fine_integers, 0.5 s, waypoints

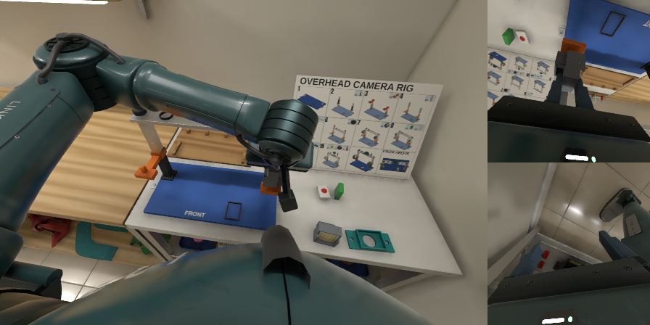R 137 -355 429, 0 -1 -100, -66 75 -1, 110. L 407 -13 988, 49 0 -87, 1 100 0, 23. Base. Head 9 49. Camera 107 12 1328, 65 10 -75, 15 -99 0
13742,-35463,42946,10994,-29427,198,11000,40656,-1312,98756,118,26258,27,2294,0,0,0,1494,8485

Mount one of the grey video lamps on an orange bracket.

13761,-35487,42959,10974,-29433,187,11000,40238,-1402,97114,458,26340,-81,0,-1,-2,-4,1510,8485
